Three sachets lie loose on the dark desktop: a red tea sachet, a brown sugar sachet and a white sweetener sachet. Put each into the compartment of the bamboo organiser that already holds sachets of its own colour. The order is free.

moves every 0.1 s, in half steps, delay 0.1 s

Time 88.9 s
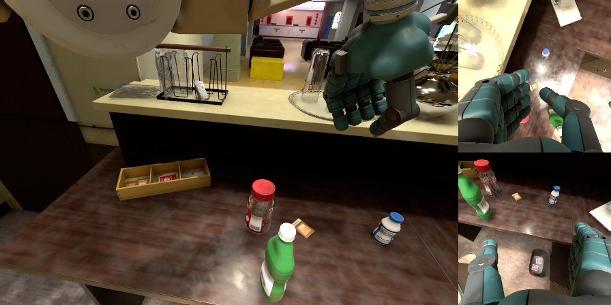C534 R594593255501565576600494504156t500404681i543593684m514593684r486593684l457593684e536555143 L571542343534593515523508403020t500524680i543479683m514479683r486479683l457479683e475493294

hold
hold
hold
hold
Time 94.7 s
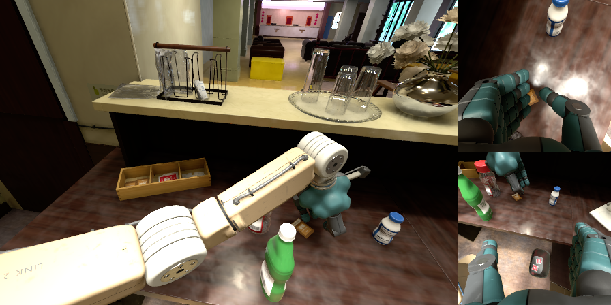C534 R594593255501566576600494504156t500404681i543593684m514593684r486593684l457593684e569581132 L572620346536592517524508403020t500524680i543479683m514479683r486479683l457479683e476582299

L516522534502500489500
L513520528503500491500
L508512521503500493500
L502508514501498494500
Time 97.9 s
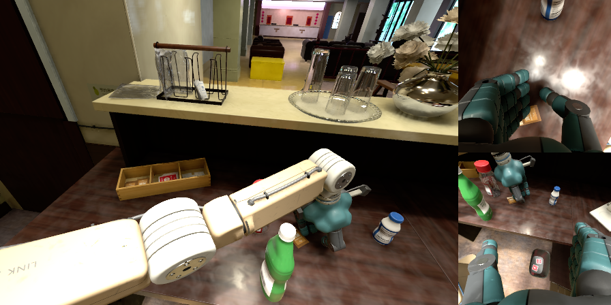C534 R594593255501566576600494504156t500404681i543593684m514593684r486593684l457593684e569581132 L572632341526596511523505403020t500524680i543478684m514478684r486478684l457478684e481574296

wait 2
L488498500
L482500511
L477500518
L477502518498498500500
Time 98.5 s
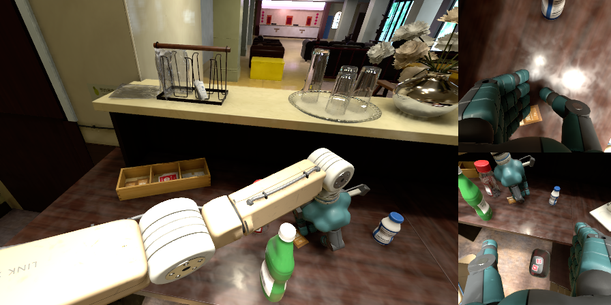C534 R594593255501566576600494504156t500404681i543593684m514593684r486593684l457593684e569581132 L572632342526596512523505403020t500524680i543479683m514479683r486479683l457479683e480574297

L477502508498500502500
L479502494497500505500
L478502477497500507500
L477502470495500509500
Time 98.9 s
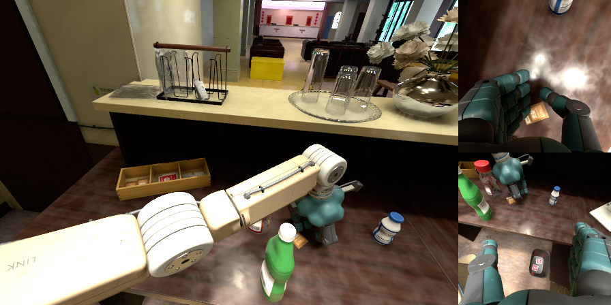C534 R594593255501566576600494504156t500404681i543593684m514593684r486593684l457593684e569581132 L569632345524597510523505403019t500524680i543479683m514479683r486479683l457479683e480572298

L478502469495500509500
L481500473495500507500
L482498479497500505500l500500501
L486498488
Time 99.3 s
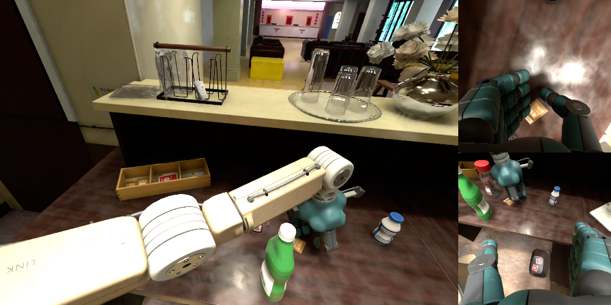C534 R594593255501566576600494504156t500404681i543593684m514593684r486593684l457593684e569581132 L567633340518598508523504403020t500524680i543479683m514479683r486479683l457479683e480573296

hold
hold
L489482496500502500500
L487468494500506500500t500503500i500497500m500497500r500497500l500497501
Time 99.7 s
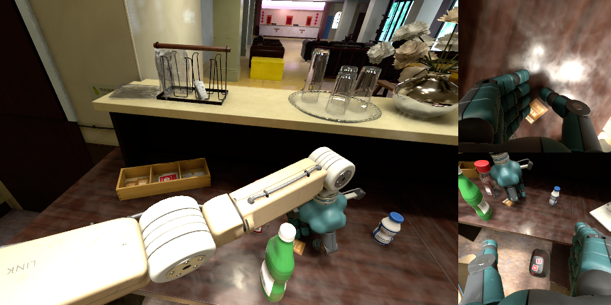C534 R593593255501566576600494504156t500404681i543593684m514593684r486593684l457593684e569581132 L566633339517598507523503403020t500524680i543479684m514479684r486479684l457479684e481573296

L485470494500516502500t500508500i500492500m500492500r500492500l500492500
L479488494499526506500t500509500i500491500m500491500r500491500l500491500
L476494492499532506500t500508500
L476496490501534506500
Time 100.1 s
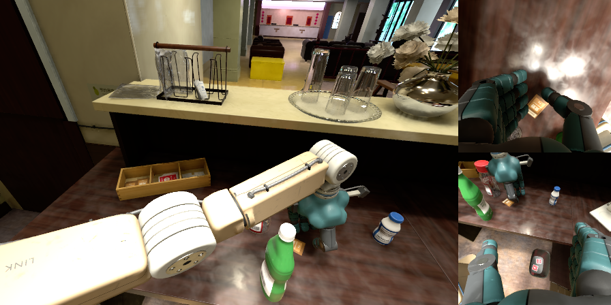C534 R593593255501566576600494504156t500404681i543593684m514593684r486593684l457593684e569581132 L565629339515599505511504401031t500529681i543473684m514473684r486473684l457473684e481570297

L474498490501534508500
L474496490499534508500
L474494490499534508500
L474496490499534508500
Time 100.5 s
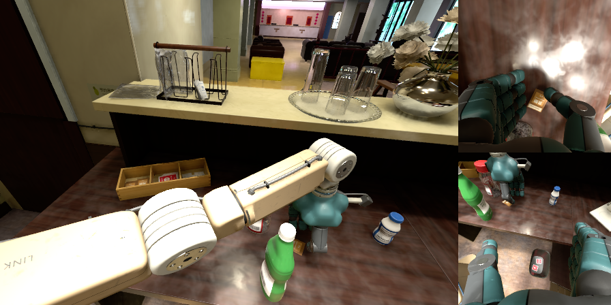C534 R594593255501566576600494504156t500404681i543593684m514593684r486593684l457593684e569581132 L562629338510599502486504401039t500534681i543469684m514469684r486469684l457469684e481569297

L474496490501534506500
L472496489501532506500
L474500488499530506500
L478496490499526506500
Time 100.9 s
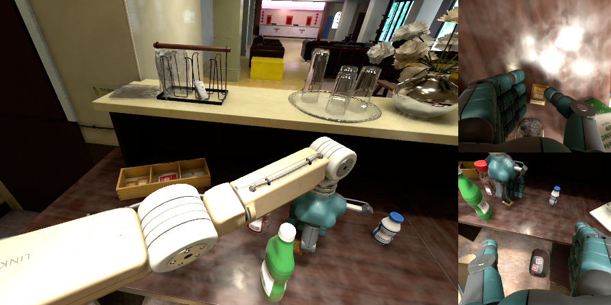C534 R594593255501566576600494504156t500404681i543593684m514593684r486593684l457593684e569581132 L558629337505600500461502408039t500534681i543469684m514469684r486469684l457469684e481568297

L476494490501522506500
L476496490501518504500
L478498492500514502500
L481498493500510502500
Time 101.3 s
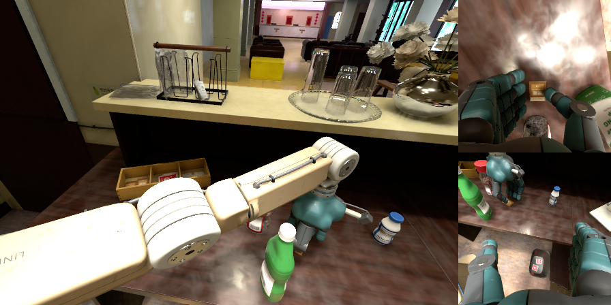C534 R594593255501566576600494504156t500404681i543593684m514593684r486593684l457593684e569581132 L556629336501600500446500416039t500534681i543469684m514469684r486469684l457469684e482564296

hold
L486494492500502500500
hold
hold
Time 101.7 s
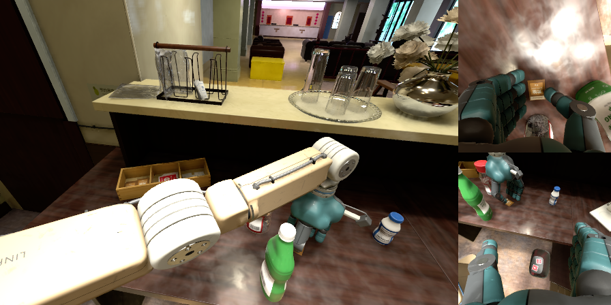C534 R594593255501566576600494504156t500404681i543593684m514593684r486593684l457593684e569581132 L556629336500600500442500419039t500534681i543469684m514469684r486469684l457469684e482564296

hold
hold
L486498492500498498500t500498500i500501500m500501500r500501500l500501500
L486502492500494498500t500496499i500502500m500502500r500502500l500502500
L484508491502490500500t500497500i500503500m500503500r500503500l500503500
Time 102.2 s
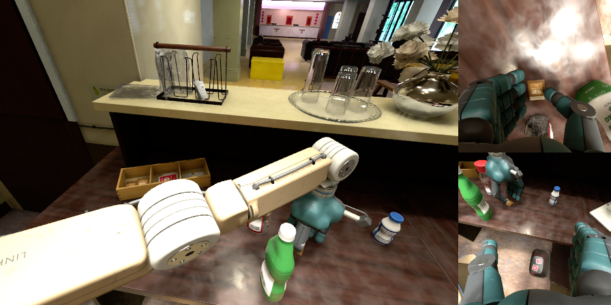C534 R594593255501566576600494504156t500404681i543593684m514593684r486593684l457593684e569581132 L556629336500600500442500419039t500534681i543469684m514469684r486469684l457469684e482565296

L484506491502490500500i500501500m500501500r500501500l500501500
L484508489500492498500t500495499i500502500m500502500r500502500l500502500
L488506492t500499500i500501500m500501500r500501500l500501500
L491510493500498500500t500496499i500502500m500502500r500502500l500502500
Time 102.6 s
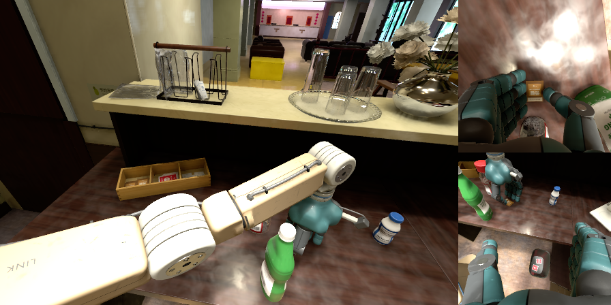C534 R594593255501566576600494504156t500404681i543593684m514593684r486593684l457593684e569581132 L555631335501600500448501415034t500531680i543472684m514472684r486472684l457472684e480574297

L493508497t500500501i500501500m500501500r500501500l500501500
L491508495t500500501
L491506495t500501500
L491508495
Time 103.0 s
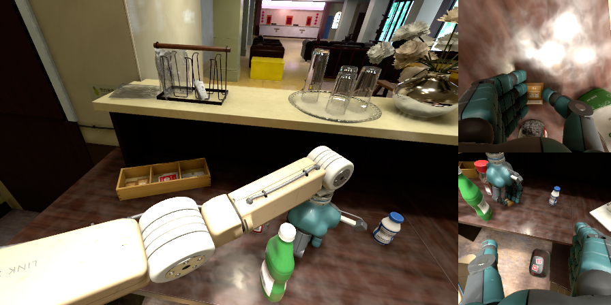C534 R594593255501566576600494504156t500404681i543593684m514593684r486593684l457593684e569581132 L555634335500600500448500414031t500530681i543473684m514473684r486473684l457473684e480575297

L491508495
L491496495
hold
hold
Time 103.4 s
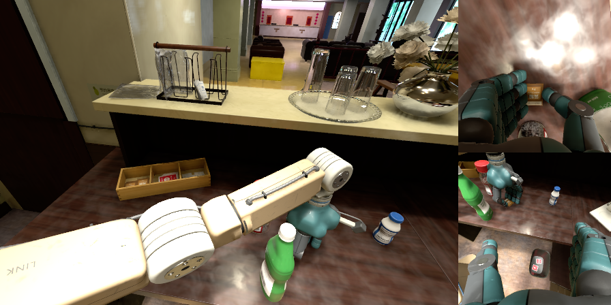C534 R593593255501566576600494504156t500404681i543593684m514593684r486593684l457593684e569581132 L554634335500600500448500414031t500529680i543473684m514473684r486473684l457473684e480574296

hold
R495496497
hold
Lt500497500i500505500m500505500r500505500l500505500
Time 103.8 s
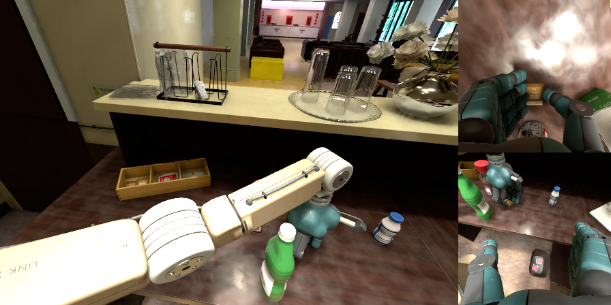C534 R593593255501566576600494504156t500404681i543593684m514593684r486593684l457593684e569581132 L555634335500600500448500414031t500530680i543473684m514473684r486473684l457473684e480575297

L491498495t500491500i500510500m500510500r500510500l500510500
L491500495t500489500i500511500m500511500r500511500l500511500
Lt500499500i500501500m500501500r500501500l500501500
Lt500496499i500501499m500501499r500501499l500501499
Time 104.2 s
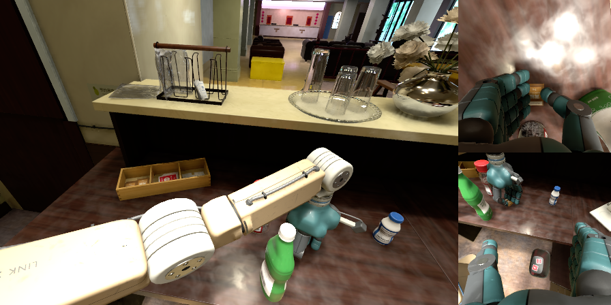C534 R593593255501566576600494504156t500404681i543593684m514593684r486593684l457593684e569581132 L555634335500600500448500414018t500525680i543481684m514481684r486481684l457481684e480575296

Lt500496499i500502499m500502499r500502499l500502499
hold
Li500502500m500502500r500502500l500502500
hold
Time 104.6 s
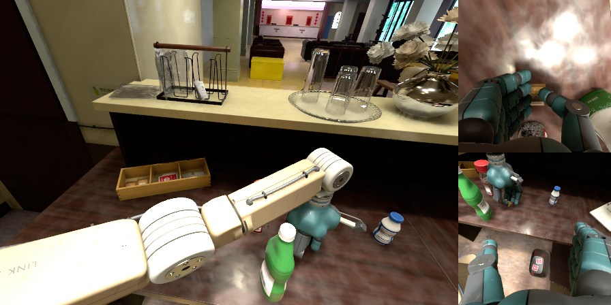C534 R593593255501566576600494504156t500404681i543593684m514593684r486593684l457593684e569581132 L555635335500600500448500414013t500522679i543483683m514483683r486483683l457483683e480574296

hold
L491496497
L491490497
L489476498
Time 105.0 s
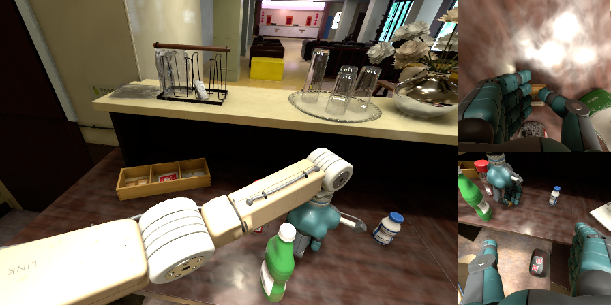C534 R593593255501566576600494504156t500404681i543593684m514593684r486593684l457593684e569581132 L555635335500600500448500414013t500522680i543483683m514483683r486483683l457483683e480574296

L491462495
L493444497501498496500
L500430502503494491500
L508438509506488485500
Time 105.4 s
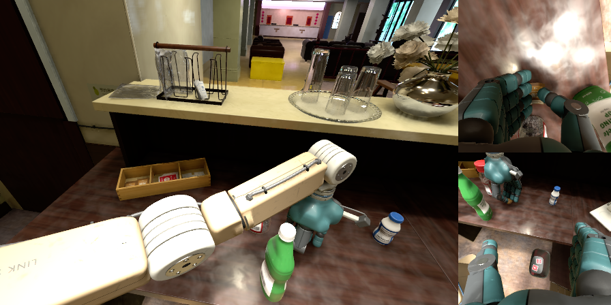C534 R593593255501566576600494504156t500404681i543593684m514593684r486593684l457593684e569581132 L555628335502600501449501414011t500520679i543483683m514483683r486483683l457483683e480574297

L518454513508484478500
L523470516508480476500
L523476516508480474500
L521478515508482476500
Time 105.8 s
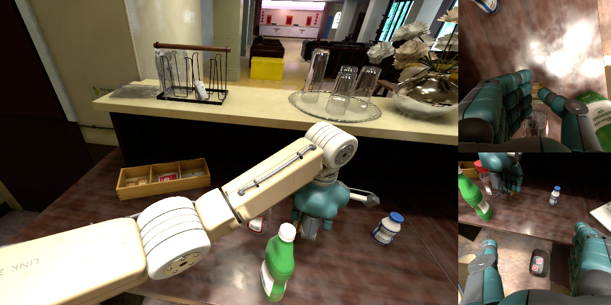C534 R593593255501566576600494504156t500404681i543593684m514593684r486593684l457593684e569581132 L560617338515599507460513409011t500520679i543483683m514483683r486483683l457483683e478577299

L518482511509484480500
L514484508507488485500
L507490505504492489500
L503492504
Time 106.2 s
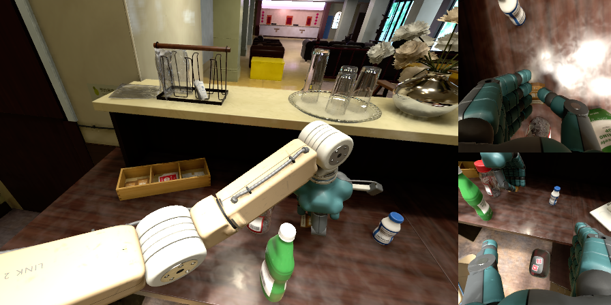C534 R593593255501566576600494504156t500404681i543593684m514593684r486593684l457593684e569581132 L565614341528595515474523406011t500520679i543483683m514483683r486483683l457483683e476583299

L498496500500498498500
hold
hold
hold
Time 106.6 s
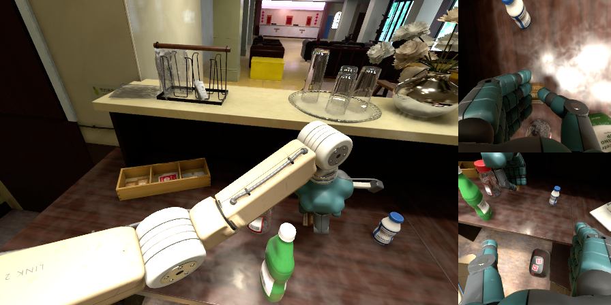C534 R593593255501566576600494504156t500404681i543593684m514593684r486593684l457593684e569581132 L566613342530594517476524406011t500520679i543483683m514483683r486483683l457483683e476583299

hold
L494498499
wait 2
L494496499
hold
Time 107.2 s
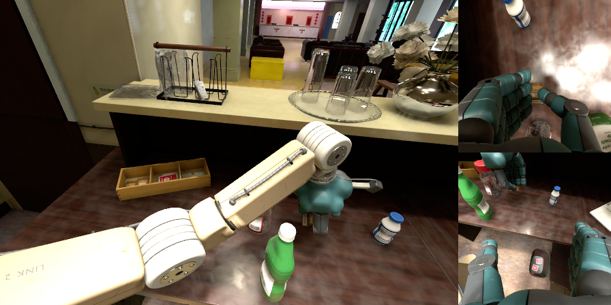C534 R593593255501566576600494504156t500404681i543593684m514593684r486593684l457593684e569581132 L565613342530594517476524406011t500520679i543483683m514483683r486483683l457483683e476584299

L496496499
R496488499e503512516 L498488498e504480499
R496476499e501504516 L496476499e504468497
R495464497e499494518 L496464499e501452496
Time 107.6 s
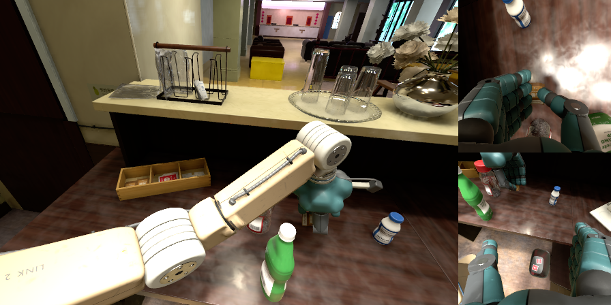C534 R593592255501566576600494504156t500404681i543593684m514593684r486593684l457593684e569580132 L565613342530594516476524406011t500520679i543483683m514483683r486483683l457483683e476583299

R497454496e499488520 L496454499e501442496
R497448496e502484522 L496448499e504438497
R498456498e499488520 L496456499e502446498
R498464498e499492520 L496464499e501450496
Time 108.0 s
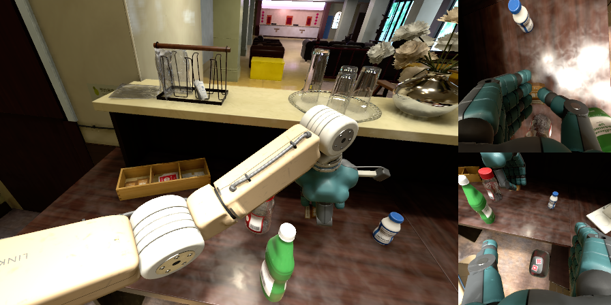C534 R593584255501565576600494504156t500404681i543593684m514593684r486593684l457593684e569574133 L565604342530594517476524406011t500520679i543483683m514483683r486483683l457483683e476574298

R498468500e497494519 L496470499e501454494
R496466499e497492519 L495466497502500498500e501452494
R496456499e497484519 L495458497e501442494
R495452497e497480519 L496452499e503432495
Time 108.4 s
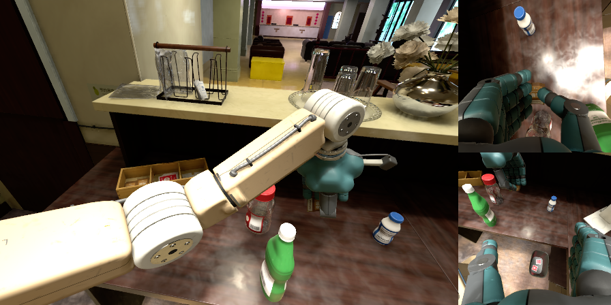C534 R593577255501565576600494504156t500404681i543593684m514593684r486593684l457593684e569569134 L565597342530594517476525406011t500520679i543483683m514483683r486483683l457483683e475566298

R498452498e497480521 L494454499e503430495
R498456498e497480521 L494456499e503432495
R498452500e499476520 L496452499e503430495
R496450499e499474518 L496450499e504428497
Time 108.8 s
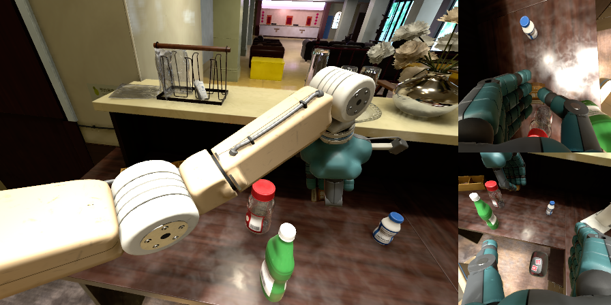C534 R593567255501565576600494504156t500404681i543593684m514593684r486593684l457593684e568562135 L565587342531594517476525406011t500520679i543483683m514483683r486483683l457483683e474555297

R496448499e499472518 L495450497500500500500e504428497
R498452498e499474518 L493454497e504430497
R498452498e499474518 L493454497e504432497
R498454498e499474518 L494454499e504434497
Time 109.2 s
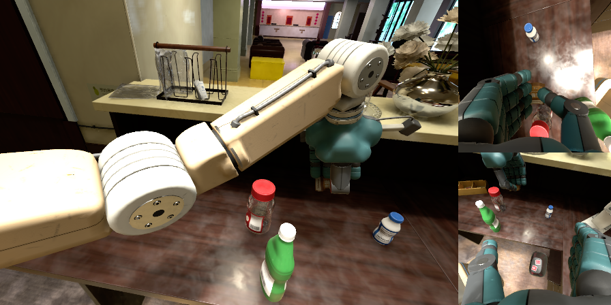C534 R593557255501566576600494504156t500404681i543593684m514593684r486593684l457593684e567553136 L565578342530594517476525406011t500520679i543483683m514483683r486483683l457483683e474543296

R498456498e499476518 L494458499e504436497
R498464498e497480517 L493466497e503440495
R496474499e496488515 L493476497e503448495
R496486499 L493486497
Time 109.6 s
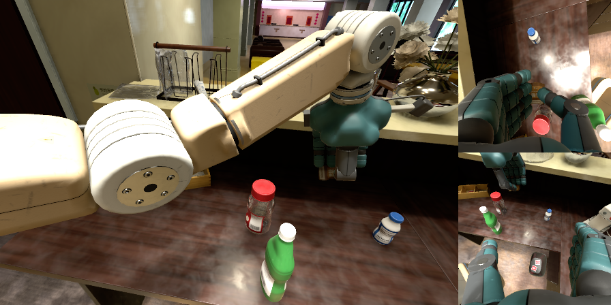C534 R594549255501566575600494504156t500404681i543593684m514593684r486593684l457593684e567545137 L565569342530594517476525406011t500520679i543483683m514483683r486483683l457483683e474533296

hold
L496496499
L496494499
hold
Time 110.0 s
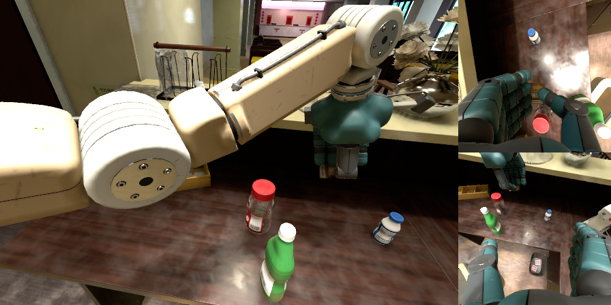C534 R594548255501566575600494504156t500404681i543593684m514593684r486593684l457593684e566544137 L565569342530594517476525406011t500520679i543483683m514483683r486483683l457483683e474532295

hold
L482496503502500498500
L467500512503498495500
L445506522505494491500
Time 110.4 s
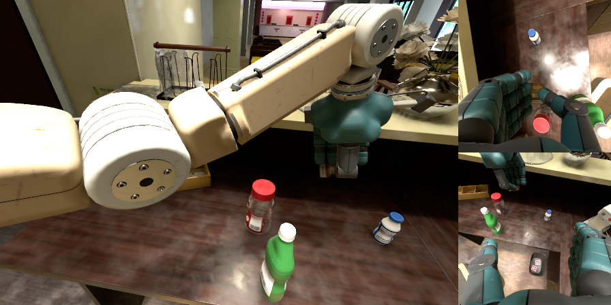C534 R593548255501566576600494504156t500404681i543593684m514593684r486593684l457593684e566544137 L565568342531593518477525406011t500520679i543483683m514483683r486483683l457483683e473533296

L425508527508492486500
L409512528509492484500
L399514527511490482500
L395516528511490484500
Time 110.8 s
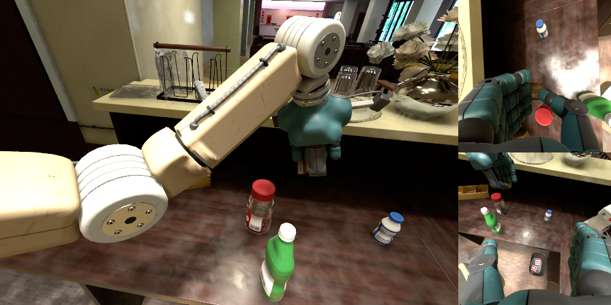C534 R593548255501566576600494504156t500404681i543593684m514593684r486593684l457593684e566544137 L551570348539589525484533407011t500520679i543483683m514483683r486483683l457483683e462554298

L393518526511490484500
L393520526510490486500
L395524526508492486500
L395526526506492487500
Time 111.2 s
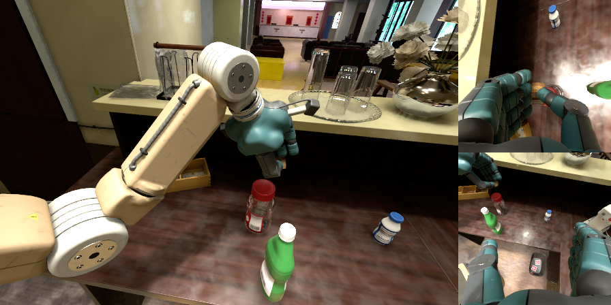C534 R593548255501566576600494504156t500404681i543593684m514593684r486593684l457593684e566544137 L528574353547581535496542409011t500520679i543483683m514483683r486483683l457483683e443573297

L395528524506492489500
L397528524507492491500
L399530523505492491500
L399532523503492491500
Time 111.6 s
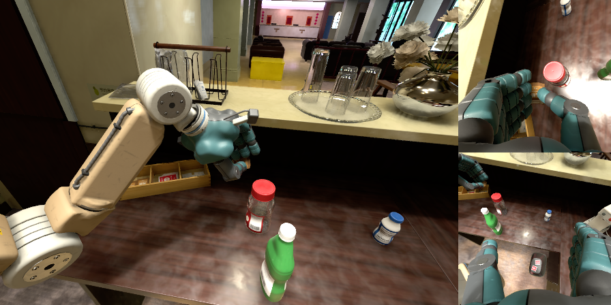C534 R593548255501565576600494504156t500404681i543593684m514593684r486593684l457593684e566544137 L506580358552574542505547412011t500520679i543483683m514483683r486483683l457483683e418584298

L397534524503492491500
L397534524501494494500
L396532522499494496500
L398532521499494496500
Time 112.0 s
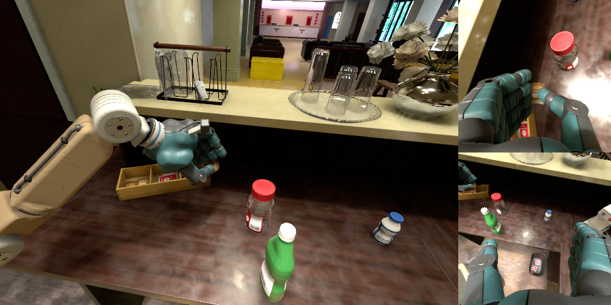C534 R593548255501565576600494504156t500404681i543593684m514593684r486593684l457593684e566544137 L485588363554570547512548413011t500520679i543483683m514483683r486483683l457483683e388585300

L400532521498494498500
L402532523498494498500
L408528522498494500500
L422526517496494501500
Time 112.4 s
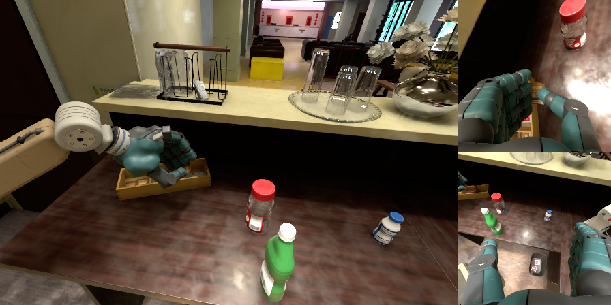C534 R593548255501565576600494504156t500404681i543593684m514593684r486593684l457593684e566544137 L464595368553570548517547413011t500520679i543483683m514483683r486483683l457483683e359575300

L440518514496494501500
L459512509
L476504504500498502500
L488500502
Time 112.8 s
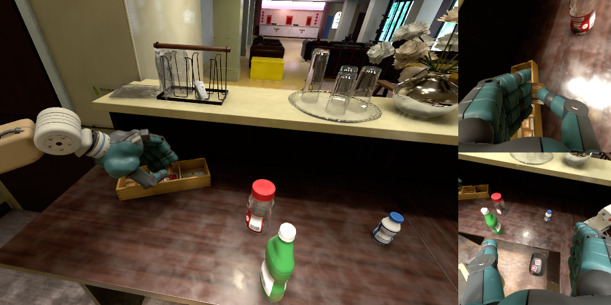C534 R593548255501566575600494504156t500404681i543593684m514593684r486593684l457593684e566544137 L451600371551571548520545413011t500520679i543483683m514483683r486483683l457483683e345564299

hold
hold
hold
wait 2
L502496498
